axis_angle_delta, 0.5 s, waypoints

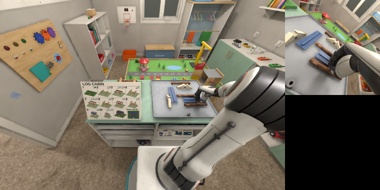R 515 -308 71, 0 0 -100, 100 4 0, 0, tips 22 61 173, 33 76 176, 9 75 175, -14 57 88, -30 57 79. Base. Head 0 48. Camera 20 155 692, 67 0 -74, 0 -100 0

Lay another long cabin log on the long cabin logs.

position: -0.2 0.1 -2.6; gripper: 0.8; thumb: -0.1 -0.9 0.4; index: 0.1 0.5 0.2; middle: 0.0 0.6 0.2; ring: 0.0 0.0 0.6; little: -0.1 -0.1 0.5
base: 0.1 0.0 0.0
head: -0.1 0.0
